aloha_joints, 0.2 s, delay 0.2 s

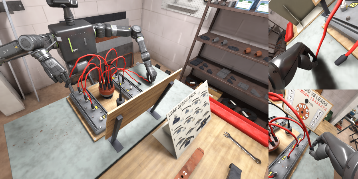R joints 102 65 -76 114 84 -77 47, 457 -240 316, -1 17 -99, 99 12 1, 3, tips 15 34 124, 16 58 125, 6 45 63, -10 42 56, -22 42 51. L joints 79 67 -99 94 61 -38 39, 522 378 35, 0 -1 -100, -100 5 0, 6, tips 15 -31 125, 16 -62 126, 7 -43 74, -9 -40 66, -21 -39 60. Torso joints 323. Base. Camera 1071 -338 764, -52 51 -68, 66 75 5
[1.386, 1.176, -1.722, 1.641, 1.056, -0.671, 0.688, 0.06, 0.015, -0.031, 0.125, 0.016, -0.062, 0.126, 0.007, -0.043, 0.074, -0.009, -0.040, 0.066, -0.021, -0.039, 0.060, 1.781, 1.137, -1.324, 1.992, 1.471, -1.338, 0.829, 0.03, 0.015, 0.034, 0.124, 0.016, 0.058, 0.125, 0.006, 0.045, 0.063, -0.010, 0.042, 0.056, -0.022, 0.042, 0.051, 0.323, 0.000, 0.000, 0.000]

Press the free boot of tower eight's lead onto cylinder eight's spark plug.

[1.395, 1.181, -1.721, 1.639, 1.075, -0.677, 0.669, 0.00, 0.019, -0.066, 0.109, 0.022, -0.027, 0.108, 0.007, -0.043, 0.071, -0.009, -0.040, 0.063, -0.021, -0.039, 0.057, 1.931, 0.859, -1.310, 1.691, 1.523, -1.489, 0.646, 0.00, 0.020, 0.068, 0.107, 0.023, 0.024, 0.106, 0.006, 0.045, 0.063, -0.011, 0.042, 0.056, -0.021, 0.042, 0.051, 0.325, 0.000, 0.000, 0.000]
